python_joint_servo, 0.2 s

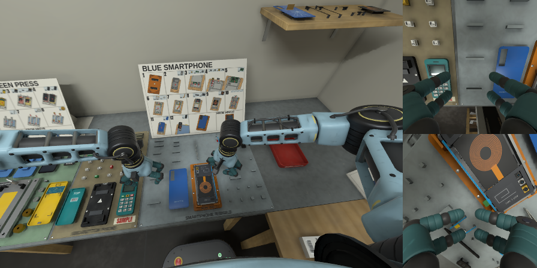R joints 83 42 -107 112 77 -72 22, 403 -135 36, 0 0 -100, 63 77 0, 14, tips 18 -15 110, 19 15 110, -19 14 109, -19 -15 109. L joints 99 47 -119 122 -96 68 -16, 380 156 75, 0 0 -100, -1 -100 0, 60, tips 19 38 120, 19 -38 120, -19 -38 120, -19 38 120. Torso joints 688. Base. Head -8 50. Camera 130 -10 601, 64 -8 -77, -13 -99 0
right.servo_j([1.448, 0.738, -1.871, 1.950, 1.337, -1.250, 0.377])
right.gripper.move(0.014)
right.move_thumb(0.018, -0.015, 0.110)
right.move_index(0.019, 0.015, 0.110)
right.move_middle(-0.019, 0.014, 0.109)
right.move_ring(-0.019, -0.015, 0.109)
left.servo_j([1.736, 0.819, -2.076, 2.126, -1.682, 1.184, -0.285])
left.gripper.move(0.060)
left.move_thumb(0.019, 0.038, 0.120)
left.move_index(0.019, -0.038, 0.120)
left.move_middle(-0.019, -0.038, 0.120)
left.move_ring(-0.019, 0.038, 0.120)
torso.move(0.688)
base.move(0.000, 0.000, 0.000)
head.move(-0.131, 0.872)

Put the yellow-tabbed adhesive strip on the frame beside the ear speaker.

right.servo_j([1.485, 0.789, -1.905, 1.903, 1.370, -1.215, -0.117])
right.move_index(0.019, 0.015, 0.109)
right.move_middle(-0.019, 0.014, 0.108)
left.move_ring(-0.019, 0.039, 0.120)
